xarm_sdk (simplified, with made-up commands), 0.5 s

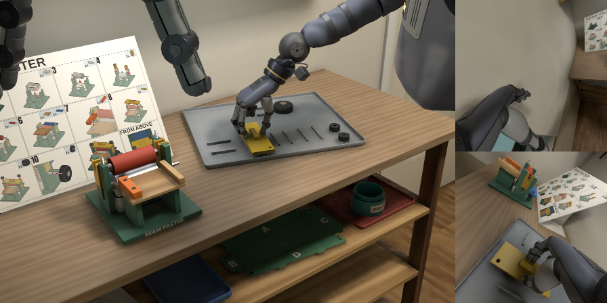R 376 -415 35, 0 0 -100, 93 36 0, 28, tips 14 25 125, 23 68 125, 7 68 126, -10 40 66, -22 40 60. L 397 464 514, 0 0 -100, -100 0 0, 96, tips 15 12 123, 21 -106 124, 4 -106 125, -13 -107 122, -28 -104 102. Base. Camera 282 738 619, 12 -87 -48, -99 -12 -4
right.set_servo_cartesian([376.2, -415.5, 35.1, 179.8, -0.1, 110.9])
right.set_gripper_position(249)
right.move_thumb(14.4, 25.0, 124.5)
right.move_index(23.4, 68.1, 125.3)
right.move_middle(6.9, 68.3, 125.6)
right.move_ring(-10.0, 40.4, 65.8)
right.move_little(-21.8, 39.5, 59.5)
left.set_servo_cartesian([396.9, 463.6, 514.4, 180.0, 0.0, -90.0])
left.set_gripper_position(850)
left.move_thumb(15.0, 12.0, 123.1)
left.move_index(21.1, -105.7, 124.2)
left.move_middle(4.0, -106.2, 125.3)
left.move_ring(-12.6, -106.9, 121.5)
left.move_little(-28.2, -104.4, 102.2)
base.move(0.0, 0.0, 0.0)

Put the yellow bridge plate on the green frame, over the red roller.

right.set_servo_cartesian([376.2, -415.6, 35.2, 179.8, -0.1, 110.9])
right.set_gripper_position(89)
right.move_thumb(15.2, 34.2, 124.5)
right.move_index(23.4, 59.0, 125.4)
right.move_middle(6.1, 57.3, 125.7)
right.move_little(-21.4, 39.7, 59.6)
base.move(-0.2, 0.0, 0.0)
